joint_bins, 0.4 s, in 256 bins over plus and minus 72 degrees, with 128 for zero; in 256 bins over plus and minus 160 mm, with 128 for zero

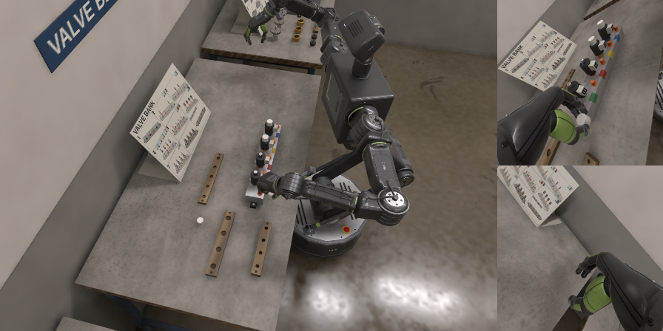R joints 111 104 -80 117 91 -83 13, 342 -471 219, 1 0 -100, 100 0 1, 44, tips 15 17 124, 24 77 125, 6 77 125, -10 41 66, -22 39 60. L joints 107 86 -106 112 115 -59 -40, 397 319 105, 2 -1 -100, -49 87 -2, 16, tips 15 -29 124, 25 -60 126, 6 -60 125, -10 -41 58, -22 -41 52. Torso joints 347. Base. Camera 562 1020 1212, -7 -60 -80, -99 13 -1

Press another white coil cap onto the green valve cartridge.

128 127 129 127 128 127 128 119 128 128 128 128 128 128 128 128 128 128 128 128 128 128 128 144 103 123 125 129 131 151 3 129 126 127 127 129 128 128 129 128 127 127 127 128 127 127 125 128 128 128
